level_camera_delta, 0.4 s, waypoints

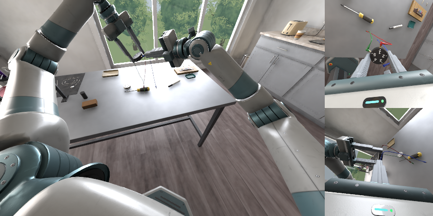R -68 195 543, -77 30 55, 43 89 11, 0. L -132 219 590, 43 89 11, 67 -40 62, 60. Camera 1397, 0 72 69, 100 0 0

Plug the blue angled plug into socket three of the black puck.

R500500501501500501501 L501500500500500500490
